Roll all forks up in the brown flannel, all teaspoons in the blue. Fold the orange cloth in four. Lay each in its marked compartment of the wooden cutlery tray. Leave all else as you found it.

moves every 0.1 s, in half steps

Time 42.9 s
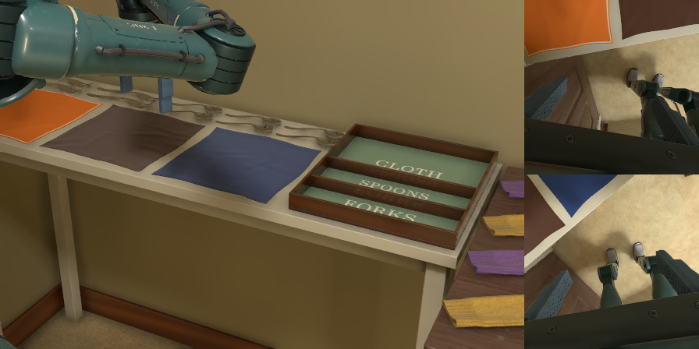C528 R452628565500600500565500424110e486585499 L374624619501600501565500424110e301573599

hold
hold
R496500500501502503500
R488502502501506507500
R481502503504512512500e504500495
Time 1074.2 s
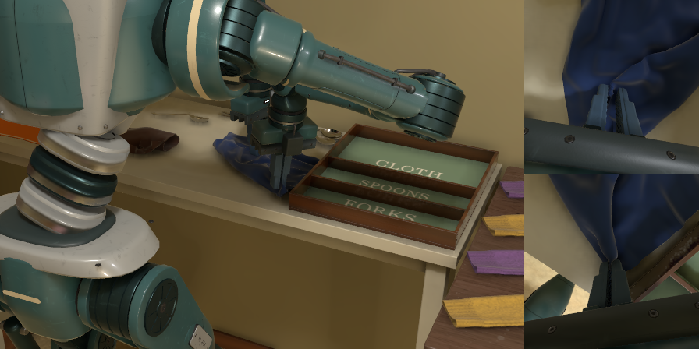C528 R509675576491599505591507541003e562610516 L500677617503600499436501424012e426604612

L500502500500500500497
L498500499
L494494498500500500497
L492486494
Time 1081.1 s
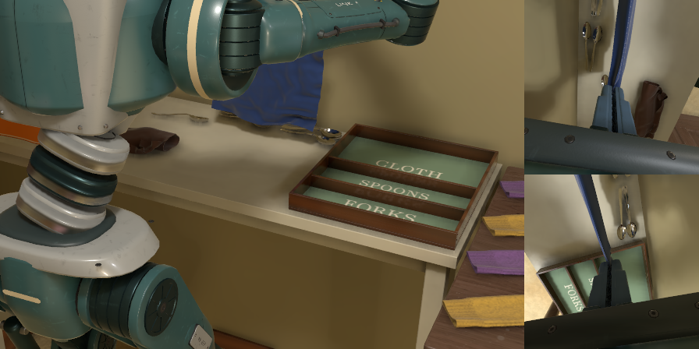C528 R526618620503599510547490588003e556584549 L482618641506599508448510415003e405573625

hold
hold
hold
hold
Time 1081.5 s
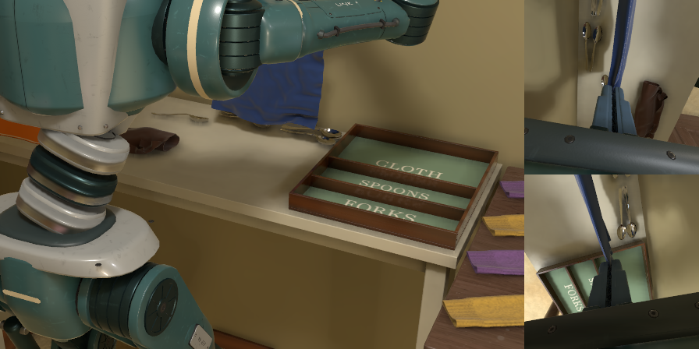C528 R526618620503599510547490588003e556584549 L482618641506599508448510415003e405573625

hold
hold
hold
hold
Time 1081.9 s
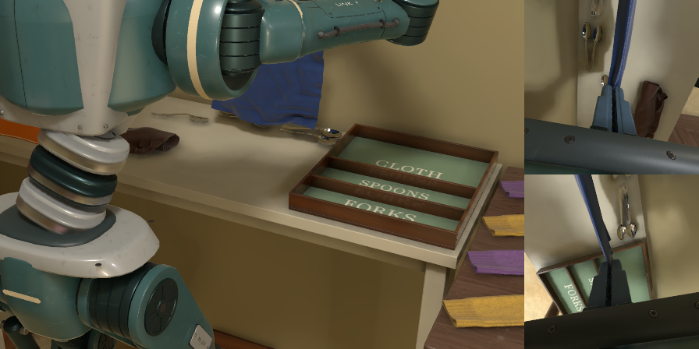C528 R526618620503599510547490588003e556584549 L482618641506599508448510415003e405573625

hold
hold
hold
hold
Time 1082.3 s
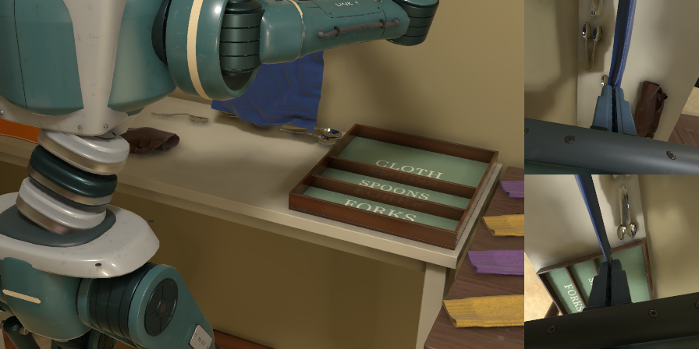C528 R526618620503599510547490588003e556584549 L482618641506599508448510415003e405573625

hold
hold
R508508501499500497500 L495508507
R509514504 L499516508
R508522506499500497500 L500524511
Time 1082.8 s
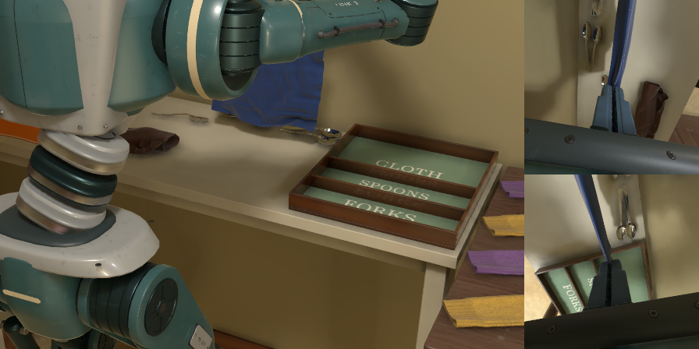C528 R526620621504599510546490588003e556585550 L483620642506599508448510415003e406574625

R508530507499498497500 L504530512e505506498
R507536509 L504534510
R507538509501498498500 L505536509
R505536504 L502538505502500501500
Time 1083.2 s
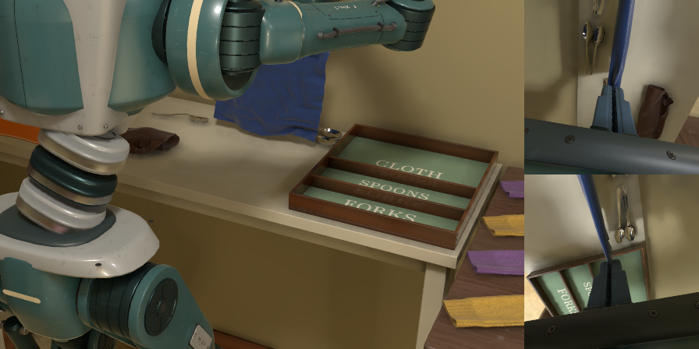C528 R527626623504599509544490589003e555588550 L484626644505600509448510415003e407576625

R503534499 L499536502503498499500
R499534493503500497500 L495534496505498498500
R496536488509500495500 L493536491508500497500
R494536482510502496500 L489536485510500497500
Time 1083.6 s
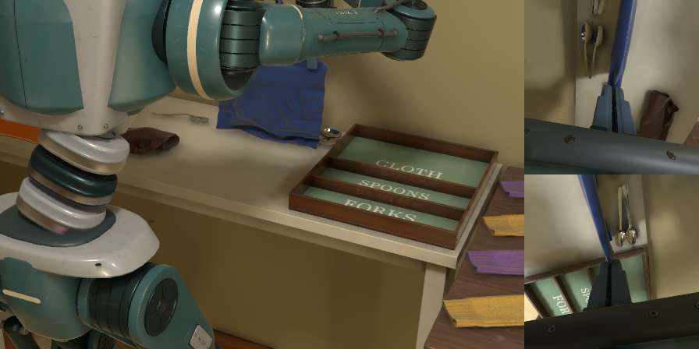C528 R526633622506599513543486589003e556591548 L484633643507599512449514415003e405580626

R492538477510502496500 L489538480510500496500
R491540475509500495500 L488540478510500496500
R489542474509500495500 L486542477510500497500
R488546471509502495500 L484546472510500497500e481516503
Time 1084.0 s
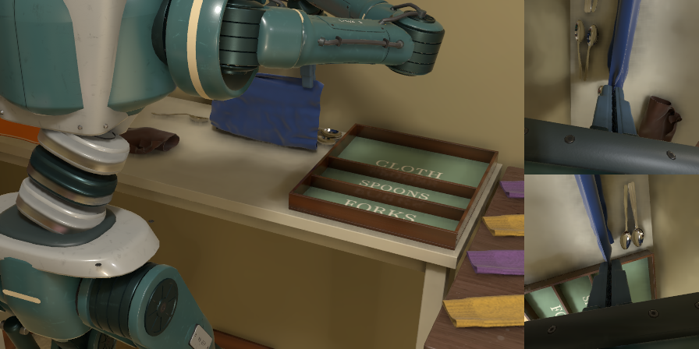C528 R524640618509598519543479588003e558595542 L482640639510598519449521416003e401584627

R486548466509500495500 L481548468510500497500e481514503
R484548461509500495500e512514466 L480548464508500497500e482516506
R483548458509502495500 L479548461508500497500
R483544458508502497500 L477546460508500497500
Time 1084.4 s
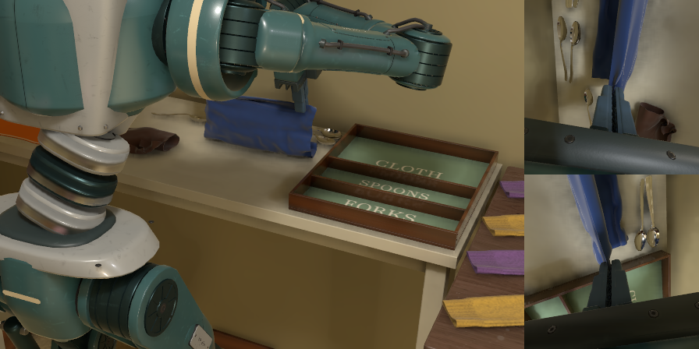C528 R520651609513596526542471586003e560599536 L478651630513596526450529418003e397587627

R483544458508500497500 L479544461508500497500
R481542458508500497500 L478542459505500498500
R481542456505500498500 L478540459505500498500
R480540455505500498500 L476540458507500499500
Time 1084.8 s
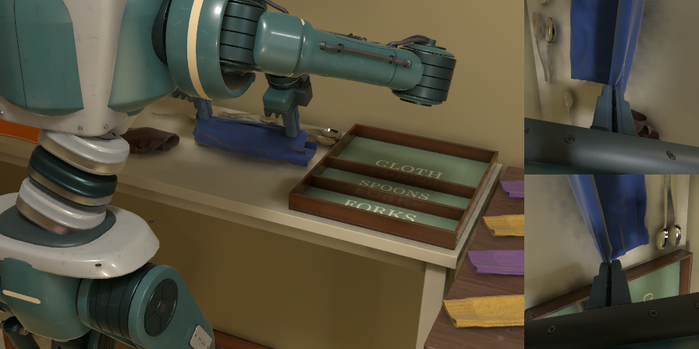C528 R516660601515594531541466584003e561603530 L473660621516594530451534420003e395592627

R480538455505502498500 L476538458507500499500
R480534455 L476536458
R481530456503500499500 L478532459
R481526458 L478528459
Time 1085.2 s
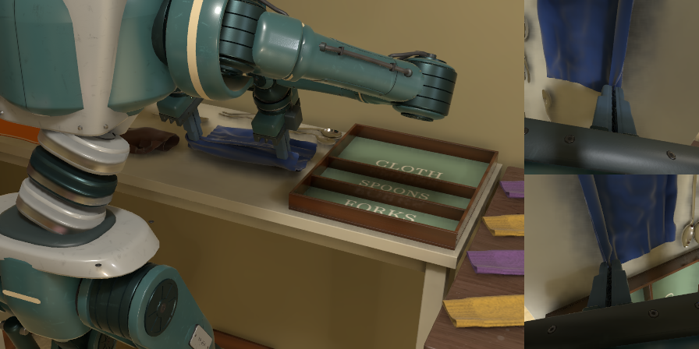C528 R512667593516593533541463583003e561607526 L469667614517593533451537421003e394597626

R480524455 L476526458502500501500
R480522455 L476524458e504516495
R480522455 L479520457e506514496
R483518458 L478518459e506514496
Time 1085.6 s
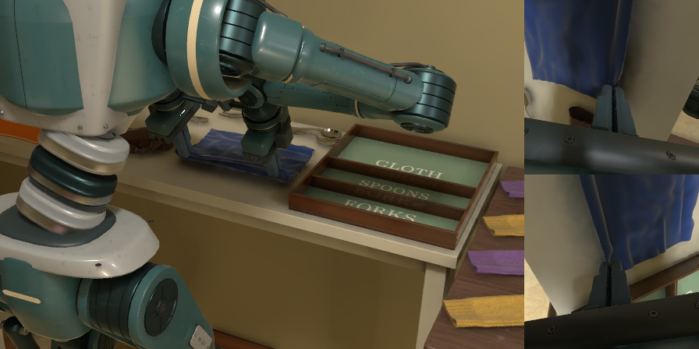C528 R507672583516593534541462583003e560610523 L464672603517593534451538421003e395601625

R484516461 L478518463e504518495
R484512465 L482514469
R487510469 L484510472
R488508471 L485508472
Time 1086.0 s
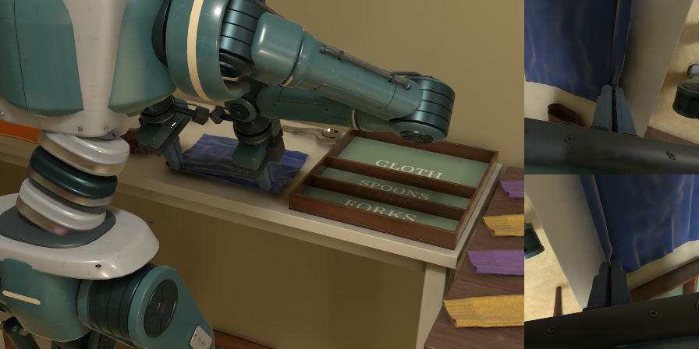C528 R504675575516593534541462583003e560613520 L461675596517593534451538421003e395604624

R489506474 L488508478
R493504480 L490506483
R495504485 L493504486
R497504490
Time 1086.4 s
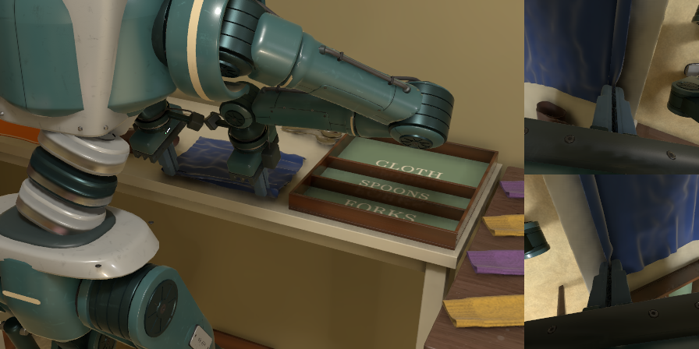C528 R502676572516593534541462583003e559614519 L459676593517593534451538421003e396606623

hold
hold
hold
R499500497500502500510 L496502498500500500510
R500500496500502500512 L496502498500500500512
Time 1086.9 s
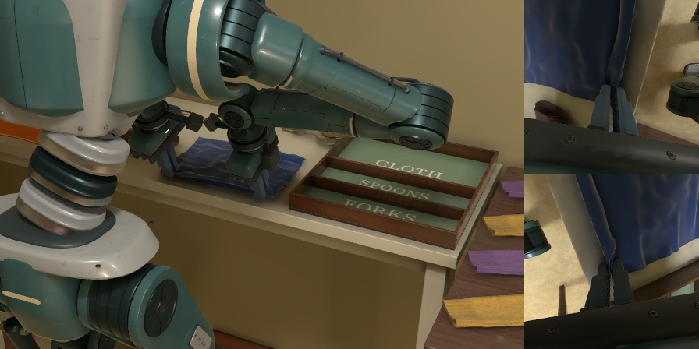C528 R502676571517593534541462583011e559615519 L458676592517593534451538421010e396607623

R498498495 L497502497
R496498494499500502504e501494503 L499500493499500502505
R496498494 L497496492
R497496492497500501504 L497494492497500501503
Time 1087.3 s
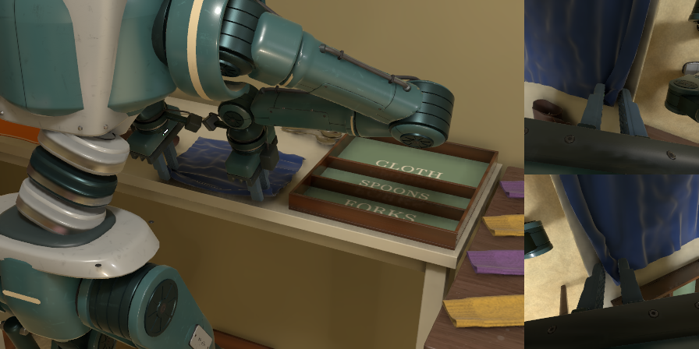C528 R501675570516593533541463583019e560614519 L458676591516593533451537421020e396607623

R496492490492500503500 L497492492492500503500
R495488491490500504503 L497490492490500504504
R496488494489500506500 L497488492489500506500
R497488497489500506500 L498486495489500506500
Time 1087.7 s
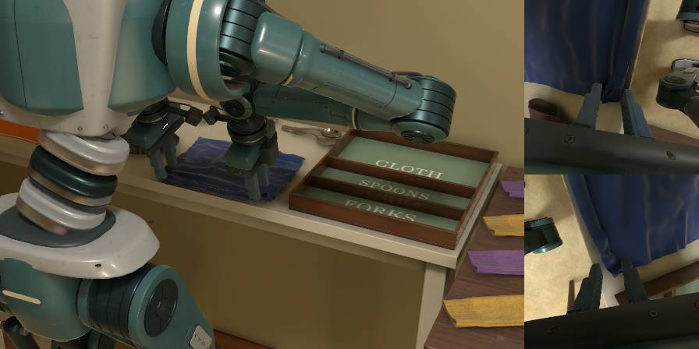C528 R500673568512596526543471586026e560612520 L457673589513596526450529418027e395605624

R501484498487500505500 L500482500486500507500
R501480503484500507503 L500480504484500508500
R504476506484500508500 L502478505484500507500
R502476505484500508500 L504476506486500507503
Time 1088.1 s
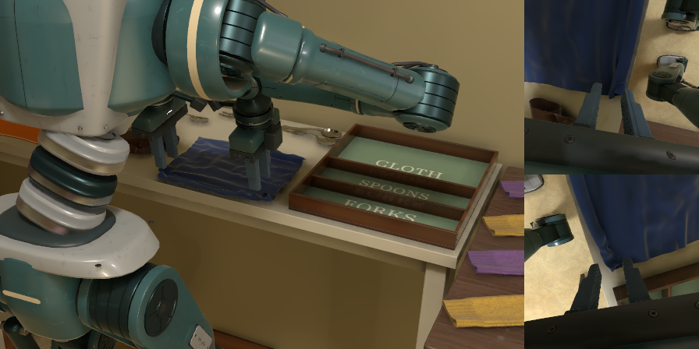C528 R501668569507599515544484588029e561609522 L457668590507599515449516416027e393602625

R503480503489500506500 L503480503489500506500
R501486503492500503500 L501486503492500503500
R501494503495500502500 L502492501495500502500
R499498502
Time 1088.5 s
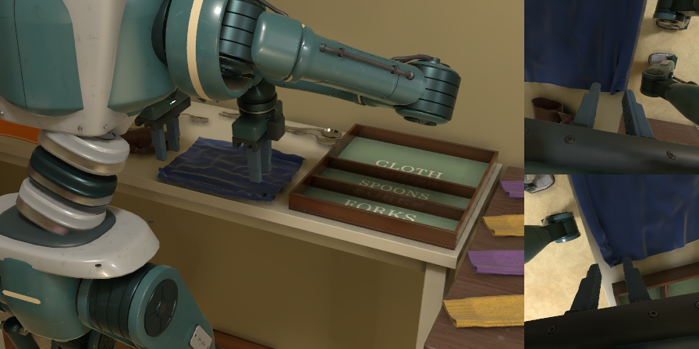C528 R501666569504599509544490589029e562607523 L458666590505599509448510415030e393600626

L500500500
R500500500
R501500503
R504498510 L497496503
R511496522500502500497 L491492507500502500503
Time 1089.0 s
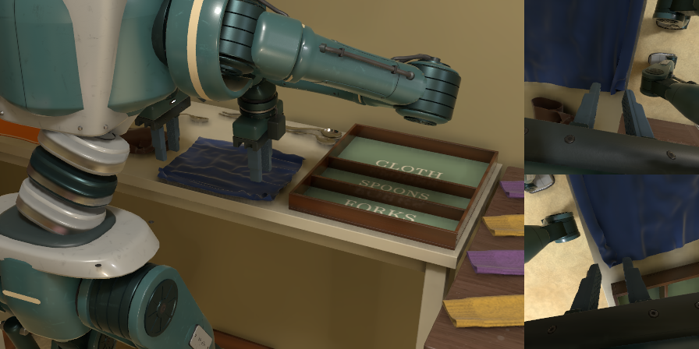C528 R501665570504599509544490589029e562607524 L458665590505599509448510415030e392600626

R518494540 L484484513499504502500
R523492555500502500500 L479478515499504502500
R528488568 L475474520497506501500
R534488576501504498495 L472472521497508501500
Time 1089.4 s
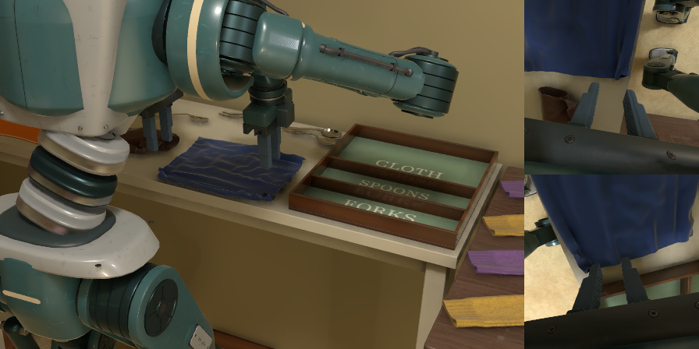C528 R506664581504600509545490589026e561606528 L453661594504600508445509417033e386596627

R536490582 L471476523497508501500
R535492579500504500500e491488537 L470480525497508503503e462474504
R534494575500504500500 L469484528497508503500
R533498572501504498500 L466486531497510503500
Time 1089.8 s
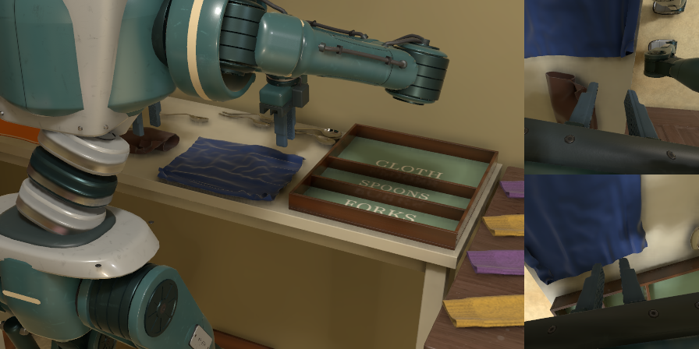C528 R514662599505600509548490587021e559604536 L446656599503600506440506420036e377591627

R532504574503504499500 L459488537495514502500
R535506579503506499497 L457490541495514502500
R536508582503506499497 L457492541497514503500
R535510579503506499500 L463492537496514505500
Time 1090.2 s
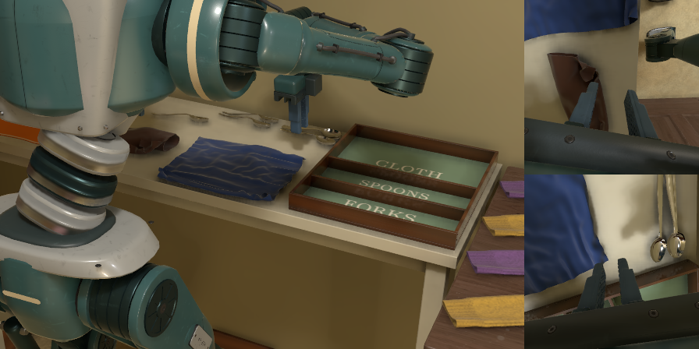C528 R521663616506599509551489585018e554604545 L437654608502600502432503427036e364588625

R532512574 L471494529497510503500
R529512566503504499500 L481496520497506501500
R523512550 L490498509
R518514535
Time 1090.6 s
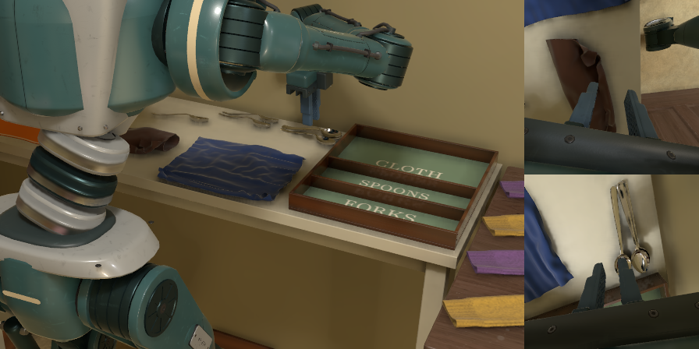C528 R527665630506599510554488583018e548605554 L432653612501600500428500431036e358587624

R511518522
R504522510
R503522503
R501516503
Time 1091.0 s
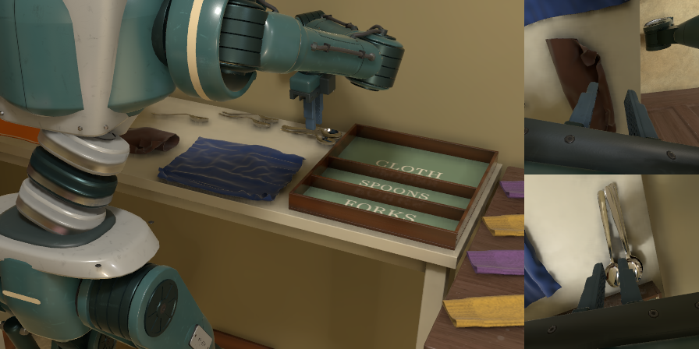C528 R529669633506599510554488583018e546606556 L432653612500600500428500431036e358587624

R499508502
R500502500
hold
hold
R499506502500502500500
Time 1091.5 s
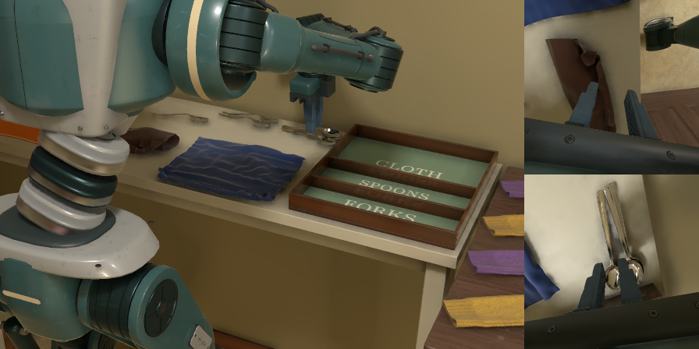C528 R529671634506599510554488583018e545607556 L432653612500600500428500431036e359587624

R498512504500504500500
R496518505500506500500e493500508
R498520506500506500500
R498516504500506500500
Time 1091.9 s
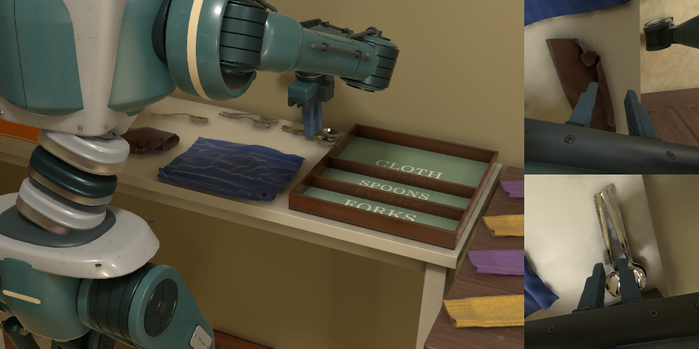C528 R529674634507599510557488581018e544607557 L432653612500600500428500431036e359586624

R498514504
hold
hold
R498508499498500499496
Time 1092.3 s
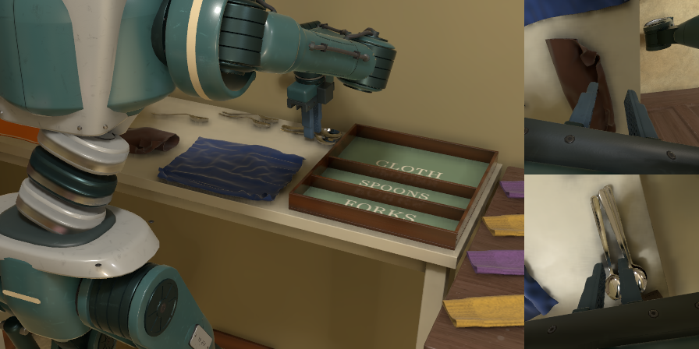C528 R529675635507599511559487580018e543608558 L432653612500600500428500431036e359587624

hold
R498508499499500502496
R498508499499500502496
hold
